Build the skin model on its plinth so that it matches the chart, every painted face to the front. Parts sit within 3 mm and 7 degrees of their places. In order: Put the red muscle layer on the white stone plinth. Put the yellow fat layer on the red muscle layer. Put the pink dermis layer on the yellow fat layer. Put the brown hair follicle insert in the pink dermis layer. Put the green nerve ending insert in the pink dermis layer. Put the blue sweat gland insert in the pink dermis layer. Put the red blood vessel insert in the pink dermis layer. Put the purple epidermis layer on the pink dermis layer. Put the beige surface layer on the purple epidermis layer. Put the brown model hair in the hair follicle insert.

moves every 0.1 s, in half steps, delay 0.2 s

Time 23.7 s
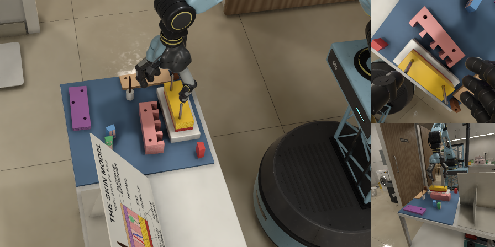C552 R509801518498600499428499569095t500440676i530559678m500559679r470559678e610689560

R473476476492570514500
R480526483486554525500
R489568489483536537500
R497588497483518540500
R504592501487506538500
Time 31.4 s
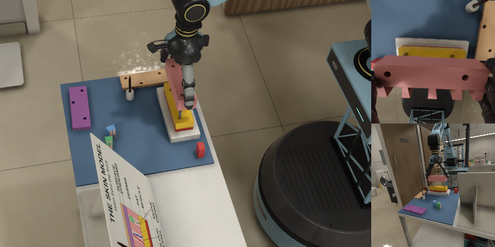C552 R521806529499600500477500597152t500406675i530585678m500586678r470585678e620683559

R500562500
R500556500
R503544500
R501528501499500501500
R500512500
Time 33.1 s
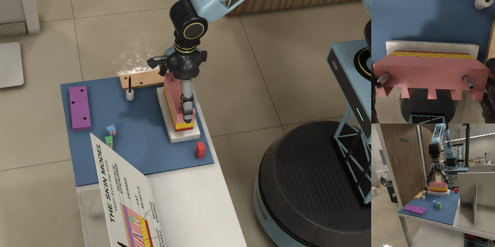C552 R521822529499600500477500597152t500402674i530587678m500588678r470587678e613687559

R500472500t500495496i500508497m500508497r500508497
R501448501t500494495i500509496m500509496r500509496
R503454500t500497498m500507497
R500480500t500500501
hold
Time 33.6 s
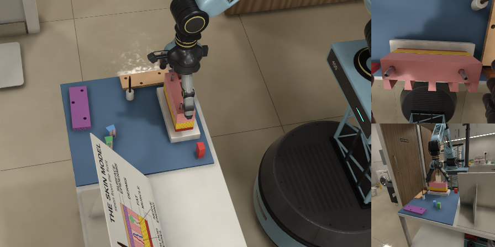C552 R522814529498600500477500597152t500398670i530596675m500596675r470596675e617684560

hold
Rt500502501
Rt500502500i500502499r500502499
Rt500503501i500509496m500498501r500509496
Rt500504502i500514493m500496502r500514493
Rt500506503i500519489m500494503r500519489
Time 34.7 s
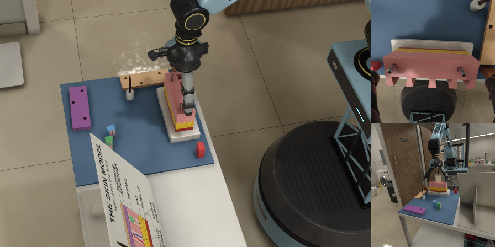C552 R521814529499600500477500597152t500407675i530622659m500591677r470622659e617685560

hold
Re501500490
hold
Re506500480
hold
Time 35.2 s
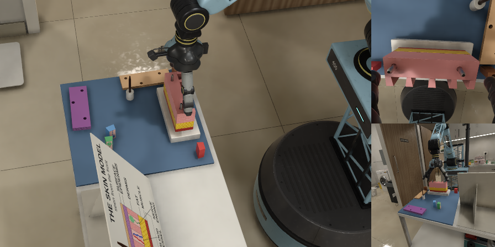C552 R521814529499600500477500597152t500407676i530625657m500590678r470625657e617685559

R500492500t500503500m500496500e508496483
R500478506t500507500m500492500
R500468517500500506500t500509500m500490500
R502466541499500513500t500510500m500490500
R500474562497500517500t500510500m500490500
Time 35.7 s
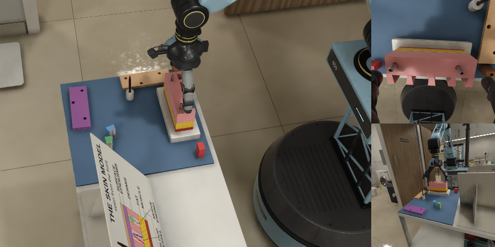C552 R521811531498600500477500597145t500414676i530625657m500582678r470625657e620683556

R502490575497500520500t500509500m500489500
R500508579497500523500t500507499m500489500
R500516579497500523500t500506499m500489500
R500518579497500523500t500506499m500489500
R500520579497500523500t500507500m500489500
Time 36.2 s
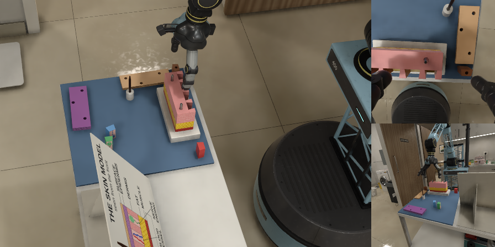C552 R521809548480598497476498597117t500426676i530625657m500566678r470625657e631678562

R500518574497500523500t500508500m500488500
R500516565497502520500t500509500m500488500
R502514552499502516500t500510500m500488500
R500510540500500511500t500509500m500488500
R500506525499500507500t500509500m500488500
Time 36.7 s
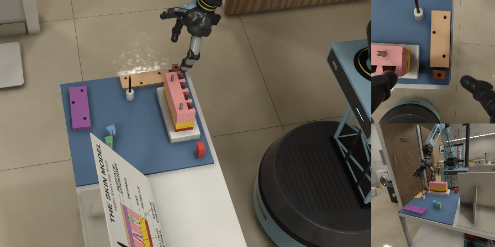C552 R521814566464593495477497597090t500436676i530625657m500549678r470625657e636676569

Rt500509500m500488500
Rt500510500m500488500
Rt500510500m500495500
Rt500510500m500495500
R501500501t500511500
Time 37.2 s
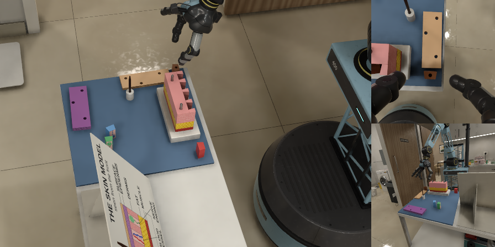C552 R521814569461592494477496597060t500449676i530625657m500533678r470625657e636676570

Rt500512500
Rt500512500
Rt500502499i500500501m500496499r500500501
Rt500506498i500497503m500488497r500496504
R500502500t500502500i500500501m500500501r500500501
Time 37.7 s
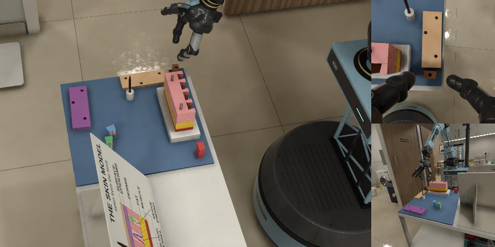C552 R521815569461592494477496597044t500463676i530625656m500530678r470625657e636676570

R499518499t500504500m500503501
R499540499t500500501m500505501
R499562499t500503500m500503500
R499574499501500501500i500502498
R501572499
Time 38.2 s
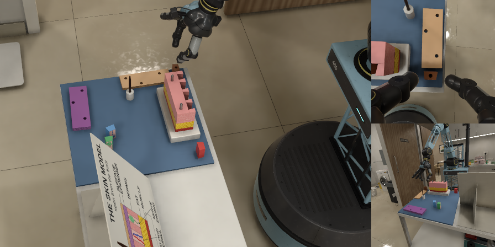C552 R521822569461592494477496597040t500465676i530623659m500529678r470623658e631678571

R501564499t500501500
R500548500r500502498
R500536500t500501500i500502498m500499500
R500520500t500504500m500495500
R500508500
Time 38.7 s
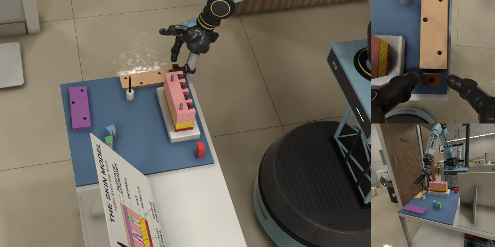C552 R521836568461592495477496597039t500467676i530623659m500530678r470623658e621683573

R500502500t500504500m500495500r500502498
Rt500504500m500495500
Rt500504500m500495500
Rt500504500m500495500
Rt500501500m500498499r500502498
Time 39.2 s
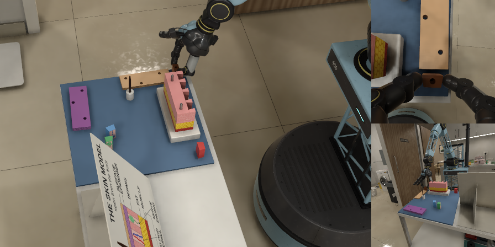C552 R521837569461592495477496597027t500473676i530622659m500523678r470622659e620683573

Rt500504498i500500499m500492497r500500499
Rt500508497i500496503m500487495r500496503
R500486500t500509497i500493506m500486495r500493506
R500458500t500509497i500493505m500486495r500493505
R500424500i500495504r500495504
R501398499i500495503r500496503
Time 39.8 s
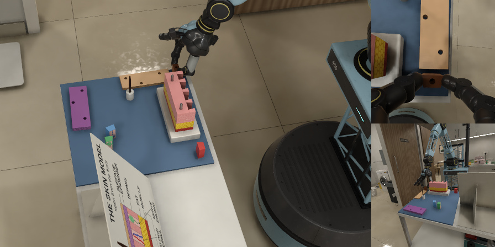C552 R520836569461592495477496597024t500474675i530614666m500521677r470614666e623682572

R501386493i500494504r500494504e579468488
R504384479r500497502
R508402455i500495503
R514432421r500499501
R518466394
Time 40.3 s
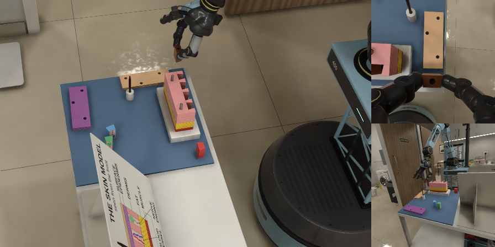C552 R521810566460592495477496597024t500474675i530607671m500521677r470607671e641674568

R521492383i500497501
R521508380i500497501r500501499
R519518384i500497502r500501499
R518520400i500495502
R514522426r500497501
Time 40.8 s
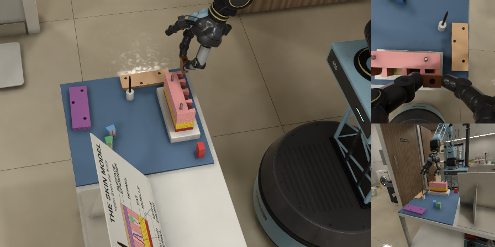C552 R526804539460592495478495597024t500474675i530601673m500521677r470607671e645673559

R508518458i500498501r500496502
R504510482i500497501r500495503
R501502496r500494503
hold
hold
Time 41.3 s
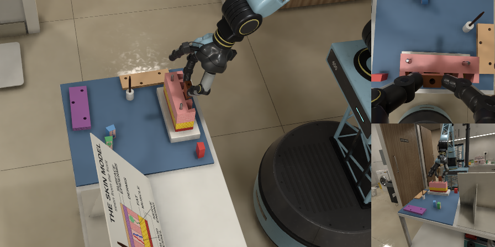C552 R528809525461592495478495597024t500474675i530596676m500521677r470603673e643674556

Rr500497501
R499502501
R497506503r500497501
R497510503499500501500
R499512501
R501512501
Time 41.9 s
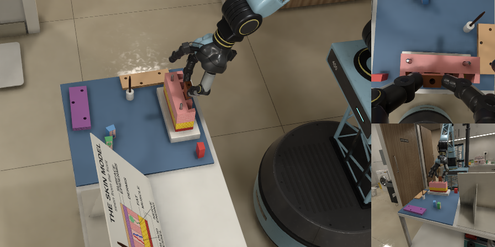C552 R528809526461592495477495597024t500474675i530594676m500521677r470596676e642674556

R501512501
R500512500
R500512500
R500512500500500503500
R501510501
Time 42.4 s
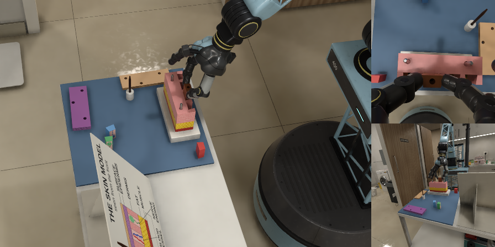C552 R528812526460591495477496597024t500474675i530594676m500521677r470595676e640675555

R501510501
R500512500
hold
hold
hold
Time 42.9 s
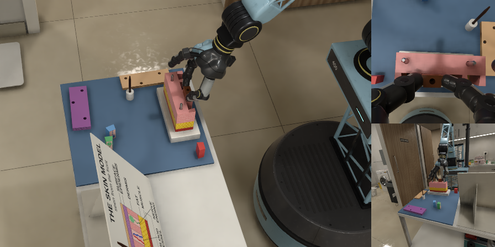C552 R528815526459591495477496597024t500474675i530594676m500521677r470595676e639675554

R499500501t500507498m500489496
R500502500t500503499m500496499
R500502500t500499500m500501500
hold
Rt500499500
Rt500499500m500500499
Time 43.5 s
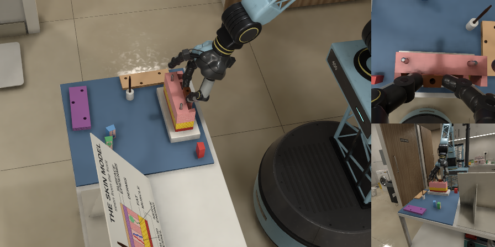C552 R528816526459591495477496597027t500473675i530594676m500523678r470595676e639675554

Rt500497500m500502500
Rt500496500m500503500
Rt500497500
Ri500515492m500504500r500514492
Rt500501500i500520489r500517491
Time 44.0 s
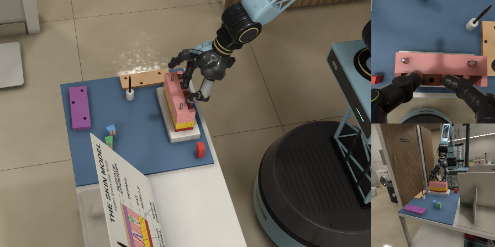C552 R528816526459591495477496597032t500470675i530594676m500525678r470595676e639675554

R497486500t500501500i500522487r500517490
R494464497501496499500i500517488r500515490
R479448487508484497500t500502500i500512490m500498500r500515489
R452448475516466493500t500501500i500507494m500498500r500511492
R426470461523448489500t500504499i500501500m500493498r500502498e431524504
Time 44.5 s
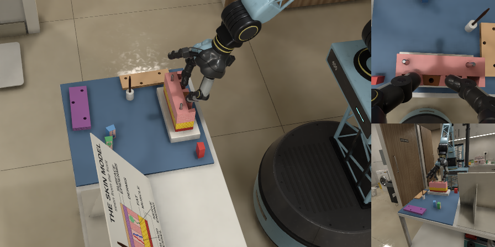C552 R527811526459591494476495597035t500470675i530619662m500528678r470616664e641675555

R414502456525438486500t500501501i500502498m500499501r500502498e397540502
R411528454525436486500t500502500i500499500m500497500r500501499
R411538451523436486500t500505499i500498502m500493498r500501499
R412540452520436486500t500500501i500504497m500499500r500504496
R412540455517434486500t500500501i500503497m500503501r500505496e391572471
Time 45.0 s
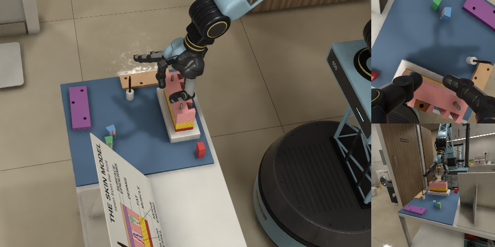C552 R508809516472596497433483572029t500472675i530620661m500524678r470621660e617685555

R411540454514434486500t500498501i500505496r500505496e401578449
R412538449513434487500i500505496r500505496e408584437
R415538452513436487500i500505496e411592442
R418536458510438487500e414598451
R428534462507444487500e425596456
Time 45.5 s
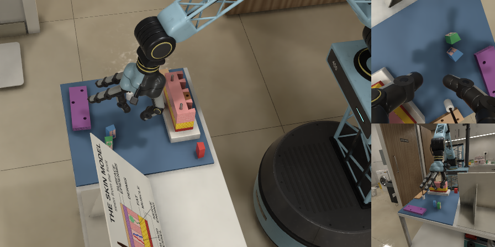C552 R486819504487599498403488520030t500472676i530623659m500525678r470624657e591706544

R445526470503458492500e443578469
R465516482501472496500
R483506492i500502498
hold
hold
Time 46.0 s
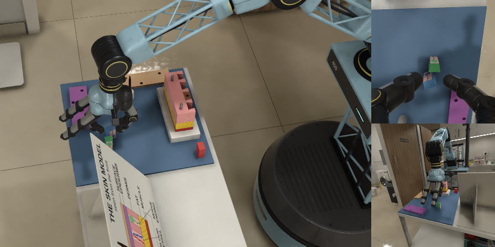C552 R472826496497600500402497481030t500472676i530623658m500525678r470625657e577724537

hold
R500524500
R501548499
R501560499
R500548500t500502500i500502498m500498500
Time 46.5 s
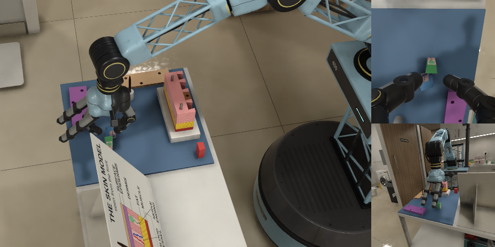C552 R472829496496600499402496482030t500472676i530623659m500525678r470625657e577725537

R500526500t500505500m500495500
R500512500
Rt500505500m500495500
Rt500505500m500495500
Rt500505500m500495500
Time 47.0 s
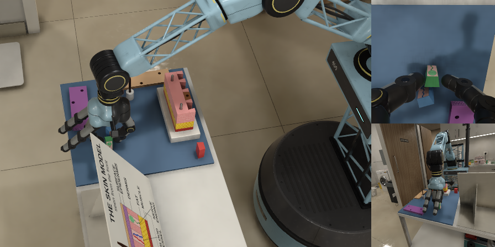C552 R472837496496600499402496482022t500476676i530622659m500521678r470625657e575727536

Rt500501500m500499500
Rt500504498i500502498m500494497r500498502
Rt500507497i500498502m500488495r500493506
Rt500510496i500494505m500485494
R501486501500498500500i500492507r500493506
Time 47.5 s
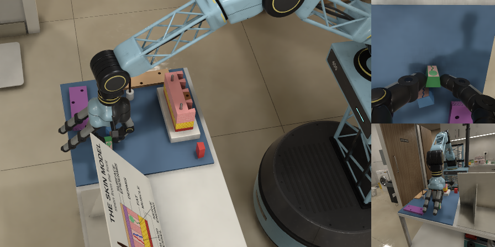C552 R472837496496600499402496482017t500479676i530622660m500519678r470625657e575727536

R504460504500496500500i500491506r500492506
R513432513500488500500i500493505m500486495r500492506
R527414527500476500500i500493504r500492506
R544416544500460500500i500492505r500492505
R558426558501446499500
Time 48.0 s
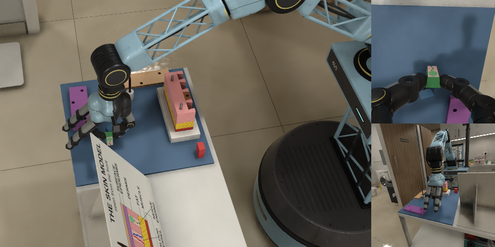C552 R473828497496600499403496476015t500479676i530610668m500518678r470613667e579720539

R568444568501436499500i500493504r500496502
R574456573500432497500r500495503
R578460578500430497500i500496502r500494503
R578462578501430499500
R578464575501428499500i500497501
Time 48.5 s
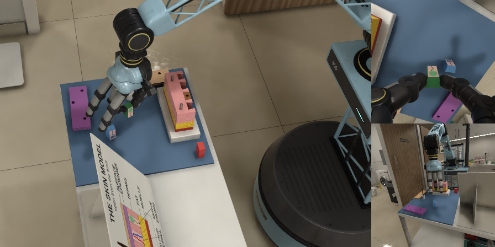C552 R489813513497600498427496432015t500479676i530601674m500518678r470604672e594701556

R578464575503428497500r500496502
R577464576501428499500
R577466576500428497500i500497501r500496502
R575480575500432497500
R568504571500436497500e558468515
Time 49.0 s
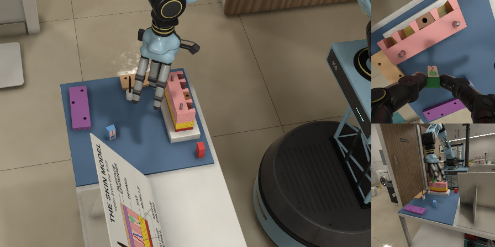C552 R509804532498600497482496402015t500479676i530597675m500518678r470597675e613687571

R552526552500450497500e538478496
R530538527501472499500
R511534511501490499500
R503520506
hold
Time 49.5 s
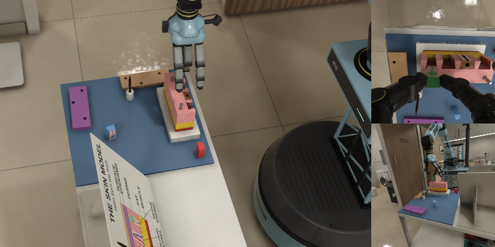C552 R522807544500600496524496403015t500479676i530595676m500518678r470596676e621683572

hold
hold
hold
R499502499497500497500
R497506497493500496500
R497510497
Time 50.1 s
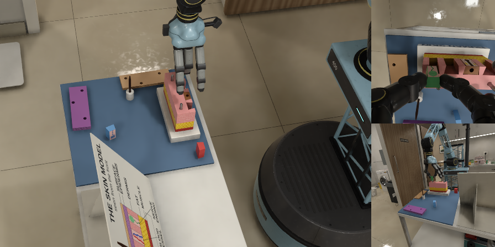C552 R523808545500600496524496403015t500479676i530595676m500518678r470596676e620683573

R500512500
R503512497
R501512499
R500512500499500501500
R500512500
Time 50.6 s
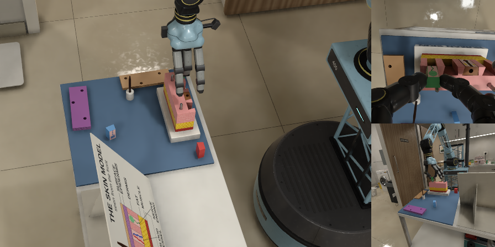C552 R522811544502600493524493403015t500479676i530595676m500518678r470596676e618684574

R500512500500500503500
R500512500
R500512500
R501512501
hold
